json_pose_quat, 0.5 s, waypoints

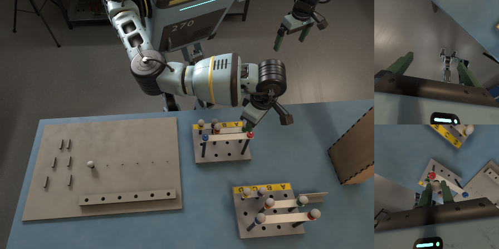R 587 -42 240, 0 -1 -100, 40 -91 0, 23. L 332 300 229, 0 0 -100, 0 -100 0, 110. Base. Camera 881 -406 923, -47 23 -85, 44 90 0
{"right": {"position": [0.587, -0.042, 0.240], "rotation": [0.002, 0.978, 0.207, -0.003], "gripper": 0.023}, "left": {"position": [0.332, 0.300, 0.229], "rotation": [0.000, 1.000, 0.000, 0.001], "gripper": 0.110}, "base": [0.000, 0.000, 0.000]}

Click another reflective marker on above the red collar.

{"right": {"position": [0.594, -0.028, 0.216], "rotation": [0.001, 0.978, 0.207, 0.001], "gripper": 0.000}}
